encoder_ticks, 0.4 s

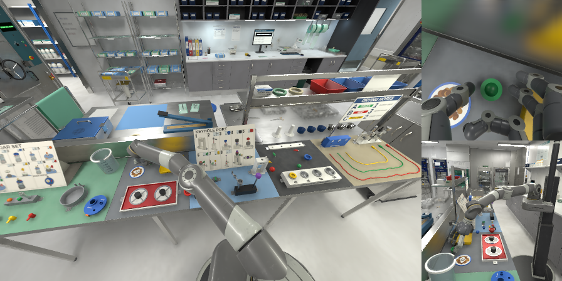R joints -46 89 69 30 -110 70 116, 554 744 46, 38 28 -88, 59 -81 0, 64, tips 0 -45 176, 30 54 178, 0 43 179, -30 -25 119. Torso joints 863. Base. Camera 21 175 838, 71 15 -68, 21 -98 0
1529,3061,2835,2389,795,2839,3363,64,0,-45,176,30,54,178,0,43,179,-30,-25,119,863,0,0,2048

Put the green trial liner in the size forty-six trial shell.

1528,3079,2863,2381,764,2836,3364,64,0,-45,176,30,54,178,0,43,178,-30,-25,119,863,0,0,2048
